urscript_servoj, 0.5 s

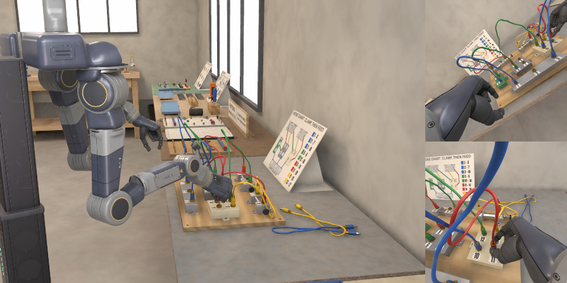R joints 43 3 -61 92 -5 -44 65, 521 -63 946, 29 56 -78, 87 -50 -3, 2, tips 13 34 124, 16 59 126, 7 45 62, -10 43 56, -22 42 51. L joints 22 17 18 102 35 -95 -54, 460 328 1041, 13 -6 -99, -90 42 -14, 14, tips 15 -27 124, 15 -68 126, 7 -44 74, -10 -41 65, -21 -39 59. Torso joints 743. Base. Camera -307 -1340 1524, 52 82 -25, 85 -53 -1
servoj([0.7545, 0.0447, -1.0655, 1.6129, -0.0955, -0.7635, 1.1349]) # right
rq_move(249) # right
set_thumb([0.013, 0.034, 0.124]) # right
set_index([0.016, 0.059, 0.126]) # right
set_middle([0.007, 0.045, 0.062]) # right
set_ring([-0.010, 0.043, 0.056]) # right
set_little([-0.022, 0.042, 0.051]) # right
servoj([0.3777, 0.3006, 0.3148, 1.7832, 0.6083, -1.6604, -0.9463]) # left
rq_move(218) # left
set_thumb([0.015, -0.027, 0.124]) # left
set_index([0.015, -0.068, 0.126]) # left
set_middle([0.007, -0.044, 0.074]) # left
set_ring([-0.010, -0.041, 0.065]) # left
set_little([-0.021, -0.039, 0.059]) # left
set_torso([0.743])
set_base([0.000, 0.000, 0.0000])

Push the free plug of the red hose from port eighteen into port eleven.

servoj([0.8294, 0.0446, -1.1461, 1.5751, -0.1078, -0.7294, 1.1529]) # right
rq_move(255) # right
set_thumb([0.015, 0.044, 0.121]) # right
set_index([0.017, 0.048, 0.123]) # right
set_ring([-0.010, 0.043, 0.055]) # right
servoj([0.3774, 0.3016, 0.3143, 1.7818, 0.6075, -1.6601, -0.9459]) # left
rq_move(217) # left
set_base([0.000, 0.000, 0.0001])
